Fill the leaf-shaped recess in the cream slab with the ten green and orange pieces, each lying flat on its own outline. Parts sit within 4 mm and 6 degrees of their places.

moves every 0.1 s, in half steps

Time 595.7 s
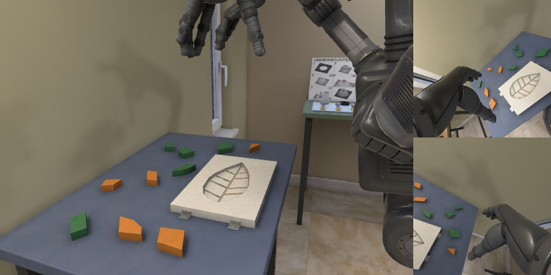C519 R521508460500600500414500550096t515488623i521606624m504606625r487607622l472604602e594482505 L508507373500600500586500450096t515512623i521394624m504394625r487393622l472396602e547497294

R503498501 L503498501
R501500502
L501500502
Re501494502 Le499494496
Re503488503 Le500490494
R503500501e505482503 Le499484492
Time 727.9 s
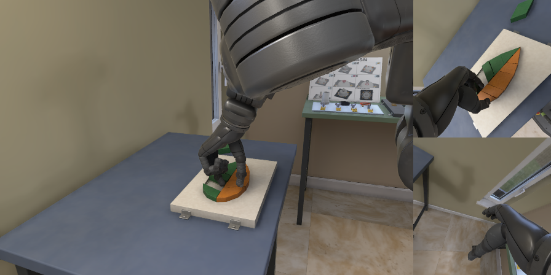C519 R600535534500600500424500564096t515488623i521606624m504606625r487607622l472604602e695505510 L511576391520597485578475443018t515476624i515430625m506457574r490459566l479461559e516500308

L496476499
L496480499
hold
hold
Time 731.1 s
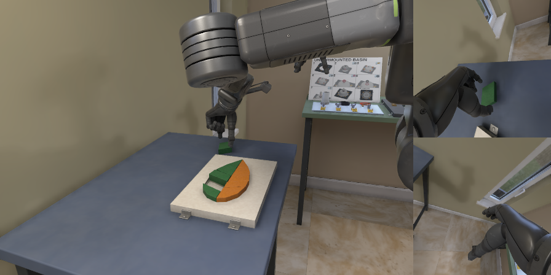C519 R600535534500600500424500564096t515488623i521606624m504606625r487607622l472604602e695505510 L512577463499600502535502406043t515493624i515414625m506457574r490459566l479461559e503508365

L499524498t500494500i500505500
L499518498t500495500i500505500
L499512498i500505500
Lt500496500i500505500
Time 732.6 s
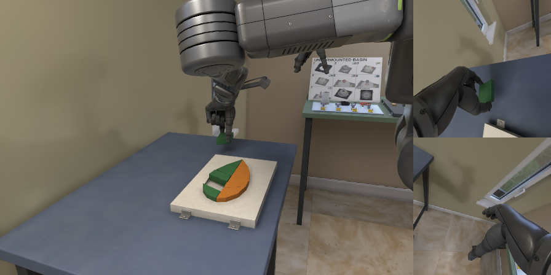C519 R600535534500600500424500564096t515488623i521606624m504606625r487607622l472604602e695505510 L512573461499600503521503402030t515485624i515424625m506457568r490460561l479461555e502501360

L493478452502546499500m500500497r500499497l500499498
L489486447502546499500
L491494446504546499500
L492496448504546499500m500499498r500499498l500499499
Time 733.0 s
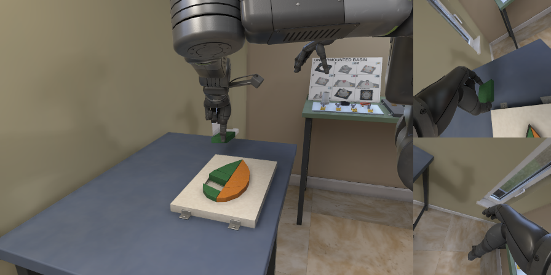C519 R600535534500600500424500564096t515488623i521606624m504606625r487607622l472604602e695505510 L511569451500600505488505401030t515485624i515424625m506457565r490459557l478460552e501496351

L492500448504548499500
L492498448504548499500
L492500448503548497500
L492498448501546497500
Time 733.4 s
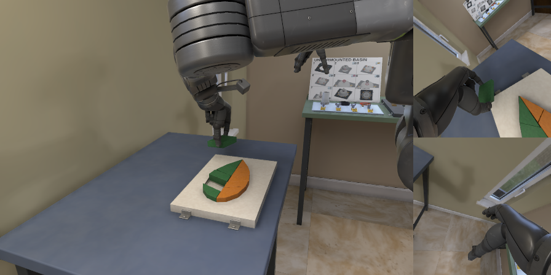C519 R600535534500600500424500564096t515488623i521606624m504606625r487607622l472604602e695505510 L509569442503600507459508409030t515485624i515424625m506456563r490458556l478459551e502502343

L492498448502546499500
L492498448502546499500
L489498447504546499500e503510491
L490500449501546497500e503506495
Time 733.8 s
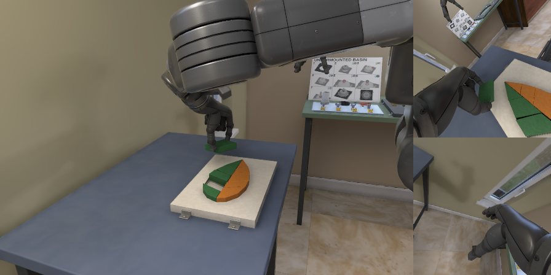C519 R600535534500600500424500564096t515488623i521606624m504606625r487607622l472604602e695505510 L508569432506600507435509425030t515485624i515424625m506456563r490458556l478459551e503505340

L490498449501546497500e501504502
L492500448501546497500e499504504
L492500448501546497500
L490500449501546497500
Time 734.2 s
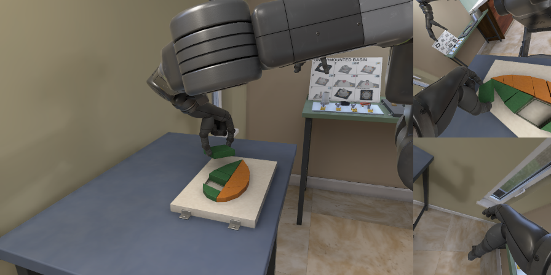C519 R600535534500600500424500564096t515488623i521606624m504606625r487607622l472604602e695505510 L506569423509599506416511447030t515485624i515424625m506456563r490458556l478459551e504506339

L490498449501548497500
L490498451499546498500
L492498450499546498500
L492498450499546496500
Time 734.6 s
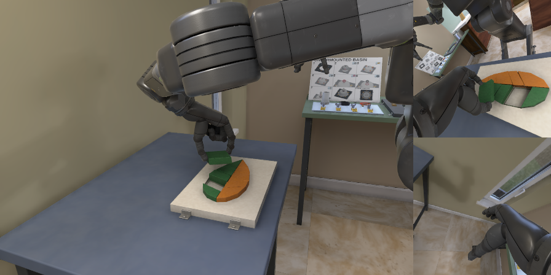C519 R600535534500600500424500564096t515488623i521606624m504606625r487607622l472604602e695505510 L505569414512599504405513471030t515485624i515424625m506456563r490458556l478459551e503507341

L492498448499546496500e497492511
L490498449499546496500e497490511
L490500451499546498500e497490509
L492506456499546498500
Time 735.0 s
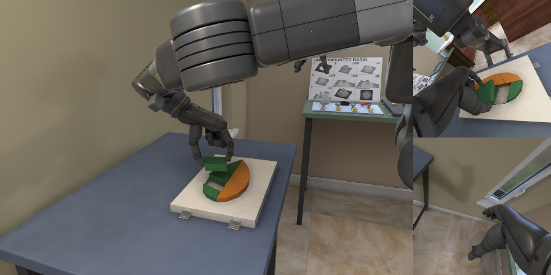C519 R600535534500600500423500564096t515488623i521606624m504606625r487607622l472604602e695505510 L503569405515599500401515501030t515485624i515424625m506456563r490458556l478459551e503505343

L494510462499544498500
L495512472499538498500
L496514480499530498500
L498510488t499489499m500499499r499499500l500499499
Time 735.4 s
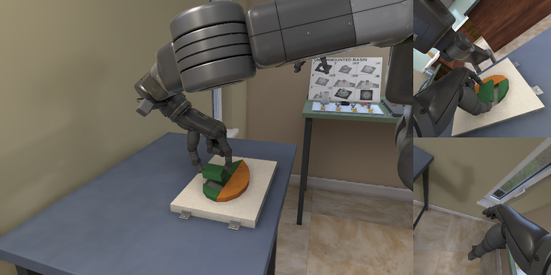C519 R600535534500600500424500564096t515488623i521606624m504606625r487607622l472604602e695505510 L502571398515599496406516529030t515485624i515424625m506456563r490458556l478459551e503506345

hold
hold
hold
hold
Lt501488498i501510499
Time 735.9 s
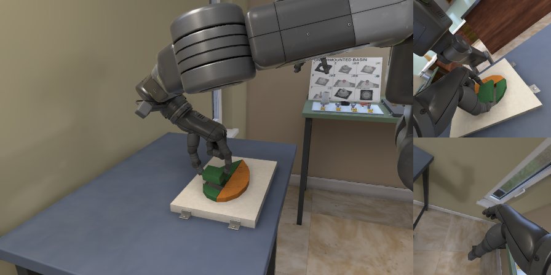C519 R600535534500600500424500564096t515488623i521606624m504606625r487607622l472604602e695505510 L502572397515599495407516532031t514485625i515424625m506455562r489457556l478458551e503506345

L498500501499500498500
L498502501
L498506501499498498500
L499508498t501490499i501512499
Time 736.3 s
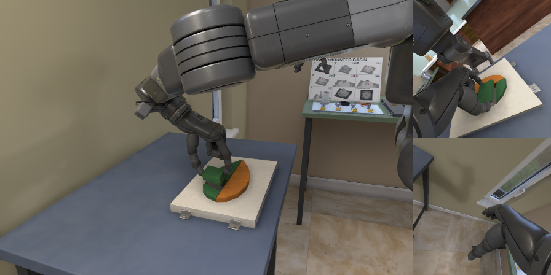C519 R600535534500600500424500564096t515488623i521606624m504606625r487607622l472604602e695505510 L502572398516599495407517531030t514484624i515423625m506455562r489457556l478458551e503507346

L499508498499498498500
L499508498
L499508498
L499510498
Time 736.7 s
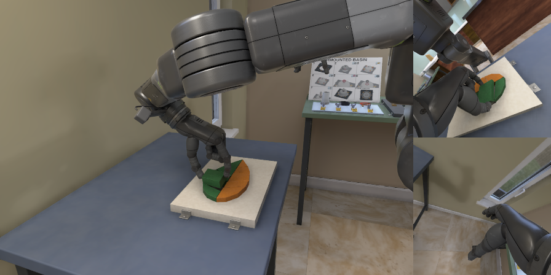C519 R600535534500600500424500564096t515488623i521606624m504606625r487607622l472604602e695505510 L502574397517598495406518530031t514485624i515424626m506455562r489457556l478458551e503508347

L499510498
L500510500
L500510500
L499510498
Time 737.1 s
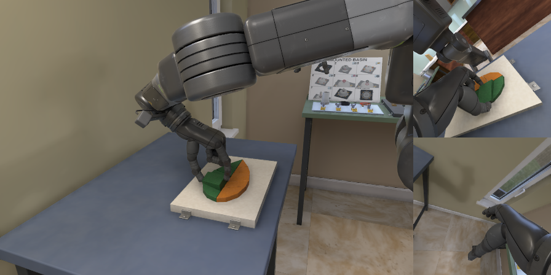C519 R600535534500600500424500564096t515488623i521606624m504606625r487607622l472604602e695505510 L502577398517598495406518530031t514485624i515424626m506455562r489457556l478458551e503509347

L499508498
hold
hold
Lt501492499i501508499
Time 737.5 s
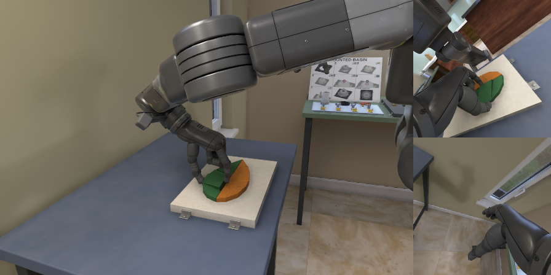C519 R600535534500600500424500564096t515488623i521606624m504606625r487607622l472604602e695505510 L502577398517598495406518530031t515485624i515424626m506455562r489457556l478458551e503510347

Lt500497500i500503500
Lt500501500i500499500
Li500499500
Lt500503500i500499500
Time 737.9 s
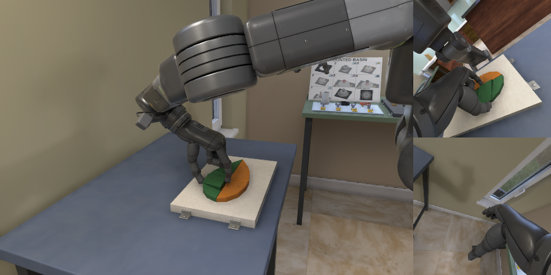C519 R600535534500600500424500564096t515488623i521606624m504606625r487607622l472604602e695505510 L502578398517598495406518530032t515485624i515421626m506455562r489457556l478458551e503510347

Li500498500
Lt500507500i500494500m500501502r500501501l500501501
Lt500509500i500494499m500502506r500502504l501503503
Lt500509500i500496499m500502507r500501504l501503505
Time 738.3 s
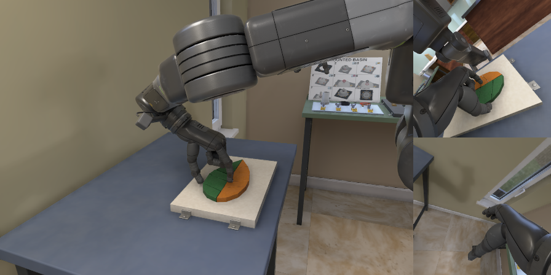C519 R600535534500600500424500564096t515488623i521606624m504606625r487607622l472604602e695505510 L502577398517598495406518530037t515488624i515416626m506456564r490458557l478459552e503510347

Lt500509500m500501507r500501507l501502506
Li500501500m500500506
L497494499t500507500r500501505l501500503
L497486499m500500503r500500502
